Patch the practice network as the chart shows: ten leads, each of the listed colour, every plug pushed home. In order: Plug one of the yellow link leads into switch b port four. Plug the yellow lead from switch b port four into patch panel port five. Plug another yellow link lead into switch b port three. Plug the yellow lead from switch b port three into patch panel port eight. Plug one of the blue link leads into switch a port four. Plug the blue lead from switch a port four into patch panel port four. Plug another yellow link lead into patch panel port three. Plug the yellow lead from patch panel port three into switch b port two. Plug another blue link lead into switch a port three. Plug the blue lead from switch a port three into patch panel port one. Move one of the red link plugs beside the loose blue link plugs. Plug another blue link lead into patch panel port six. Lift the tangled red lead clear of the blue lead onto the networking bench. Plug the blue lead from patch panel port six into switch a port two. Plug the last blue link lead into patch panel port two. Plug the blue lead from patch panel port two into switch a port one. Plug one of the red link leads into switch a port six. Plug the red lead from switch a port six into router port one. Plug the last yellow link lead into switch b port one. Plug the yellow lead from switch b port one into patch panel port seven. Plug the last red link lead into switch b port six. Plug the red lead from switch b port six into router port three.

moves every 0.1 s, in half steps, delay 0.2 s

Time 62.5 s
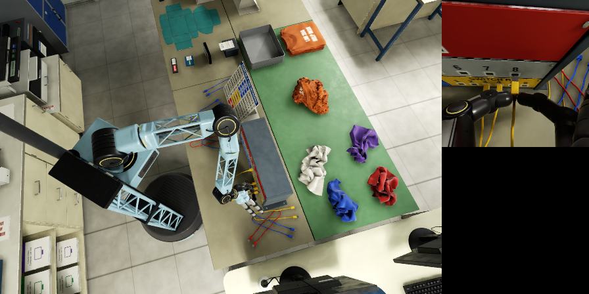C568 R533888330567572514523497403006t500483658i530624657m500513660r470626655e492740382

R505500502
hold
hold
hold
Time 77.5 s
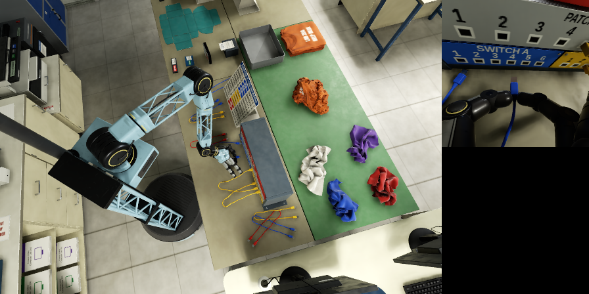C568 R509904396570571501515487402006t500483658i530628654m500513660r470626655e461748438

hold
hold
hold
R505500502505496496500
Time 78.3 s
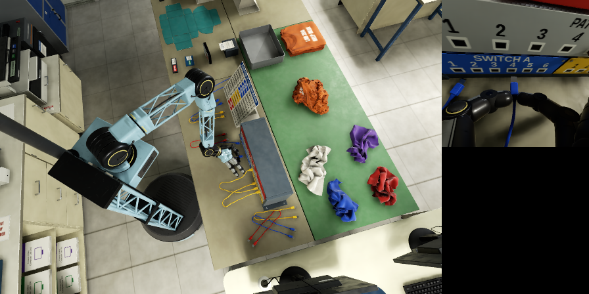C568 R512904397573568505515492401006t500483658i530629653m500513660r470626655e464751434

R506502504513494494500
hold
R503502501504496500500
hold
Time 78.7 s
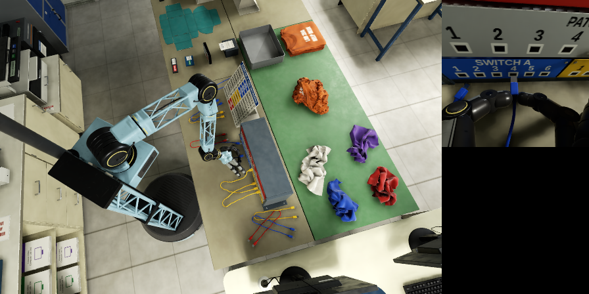C568 R513905398577563513517499401006t500483658i530629652m500513660r470626655e466754431

hold
R499498498500498509500
R496498497497500517500
R502498499498500519500
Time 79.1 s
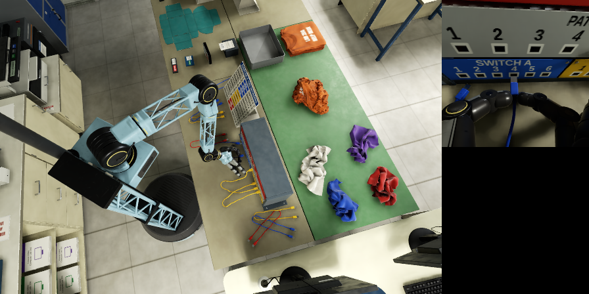C568 R513905398577563513518499402006t500483658i530629652m500513660r470626655e466754431

R508498503498498514500e509472491
R510498502500498509500
hold
hold
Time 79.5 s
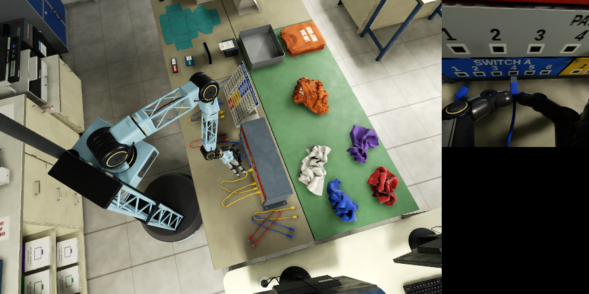C568 R513904397571570511517499401006t500483658i530629652m500513660r470626655e468748430

hold
hold
R505500502
R508500503
R510500502500496500500
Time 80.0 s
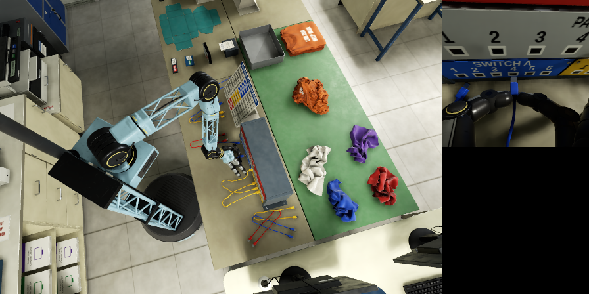C568 R514904398569571511516499401006t500483658i530629652m500513660r470626655e468747430

R511500504
R511500504
R511500504
hold
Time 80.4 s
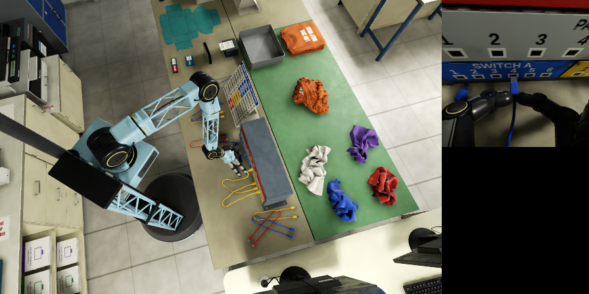C568 R515904398570571511517499401006t500483658i530630652m500513660r470626655e468747430

hold
hold
R510500502
R515500504
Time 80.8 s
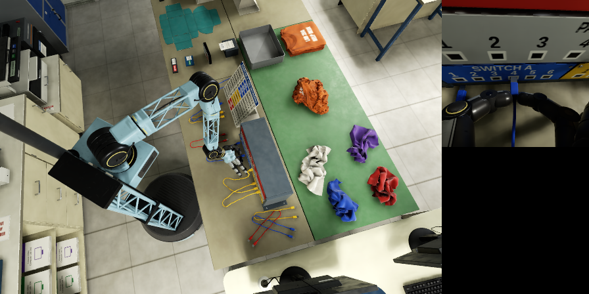C568 R516905398570571511516499401006t500483658i530630652m500513660r470626655e468747430

R520502506
R525502506
R528504507
R525502506
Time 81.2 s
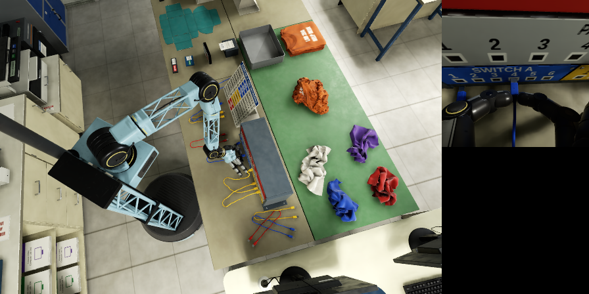C568 R517905399570571511517499401006t500483658i530630652m500513660r470626655e468747429

hold
hold
hold
hold
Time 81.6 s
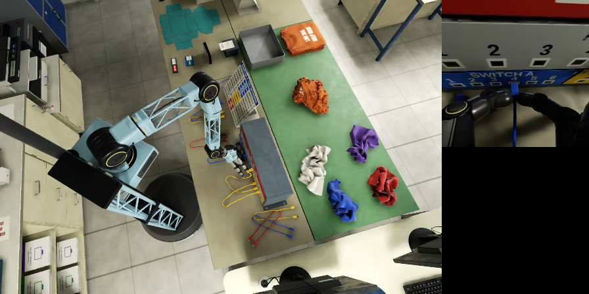C568 R519905399570571511517499401007t500483657i530630652m500513659r470626655e469747429

R505500502500498500500t500499501i500494506m500503501r500498501e497502504
R497500499500500500500t500495501i500493506m500508501e494502507
Rt500493501i500493507m500510501
R497500499t500493500i500494505m500507500
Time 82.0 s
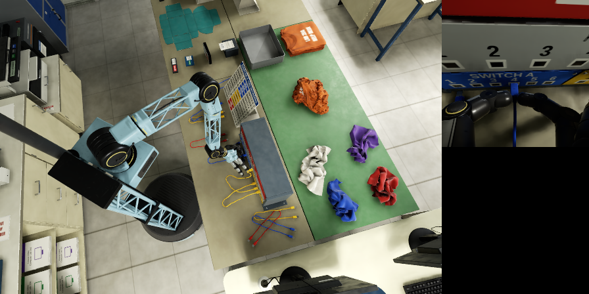C568 R519905399570571510516498401007t500483658i530629653m500514660r470625657e468747430

R484492494t500497500i500499500m500502500
R465482492i500501499
R443470487t500501500i500503497m500499500
R430462487500502500500i500503497
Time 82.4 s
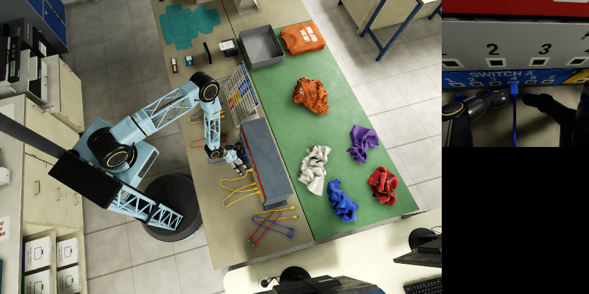C568 R517904398570571511516499401022t500476658i530619662m500522660r470624657e468746430

R430456506497506499500i500505496e470468539
R443456538495510498500i500505496e449458557
R467476575490518498500e428458576
R489498598488524497500i500504496
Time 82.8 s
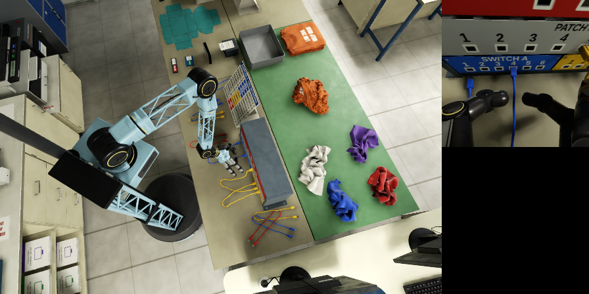C568 R504896398570571508514498401020t500477658i530620661m500521660r470624656e462739437

R501518606487526500500i500502498
R502528603487524500500
R500538584489520501500
R497544563494514501500
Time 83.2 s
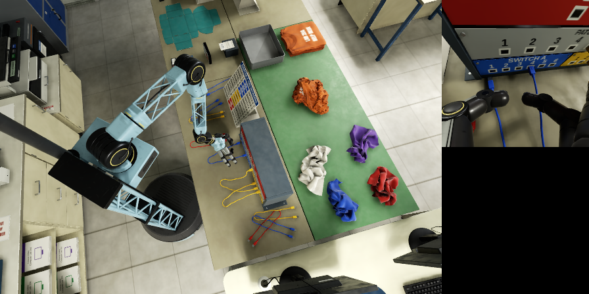C568 R501895414571570494501491400020t500477658i530624657m500521660r470624656e450736448

R499534536496508502500
R501516515498504501500e481516516
Re491504509
hold
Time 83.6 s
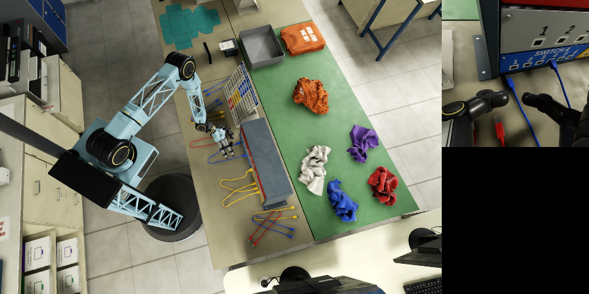C568 R501903427569570483490485402020t500477658i530625657m500521660r470624656e439742457

hold
R505502497500494500500
R511508495498486501500
R514514491497478499500
